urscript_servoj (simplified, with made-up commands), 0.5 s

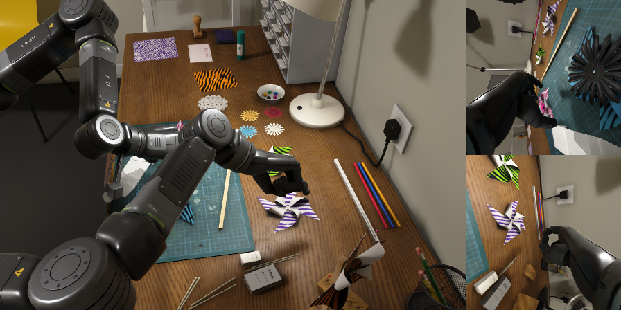R joints 128 26 -99 83 -123 74 -157, 728 -158 859, 28 -55 -79, 89 45 0, 0, tips 33 78 95, 29 110 121, 6 40 64, -10 38 59, -22 37 54. L joints 139 13 -110 116 67 -99 77, 531 83 809, 15 60 -79, -98 17 -5, 55, tips 15 1 124, 15 -94 126, 6 -43 75, -10 -40 66, -22 -40 60. Torso joints 78. Camera 520 -628 1454, 16 72 -68, 98 -22 0
right: servoj([2.2344, 0.4551, -1.7270, 1.4568, -2.1497, 1.2930, -2.7323])
right: rq_move(255)
right: set_thumb([0.033, 0.078, 0.095])
right: set_index([0.029, 0.110, 0.121])
right: set_middle([0.006, 0.040, 0.064])
right: set_ring([-0.010, 0.038, 0.059])
right: set_little([-0.022, 0.037, 0.054])
left: servoj([2.4309, 0.2295, -1.9231, 2.0192, 1.1711, -1.7264, 1.3437])
left: rq_move(109)
left: set_thumb([0.015, 0.001, 0.124])
left: set_index([0.015, -0.094, 0.126])
left: set_middle([0.006, -0.043, 0.075])
left: set_ring([-0.010, -0.040, 0.066])
left: set_little([-0.022, -0.040, 0.060])
set_torso([0.078])

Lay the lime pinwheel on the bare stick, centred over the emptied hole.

right: servoj([2.2354, 0.4567, -1.7267, 1.4574, -2.1490, 1.2930, -2.7337])
right: set_index([0.029, 0.109, 0.122])
right: set_middle([0.006, 0.040, 0.065])
right: set_little([-0.022, 0.037, 0.055])
left: servoj([2.3549, 0.2651, -1.8589, 1.6931, 1.1706, -1.6174, 1.2862])
left: set_index([0.014, -0.095, 0.126])
left: set_ring([-0.010, -0.040, 0.067])
left: set_little([-0.021, -0.040, 0.060])
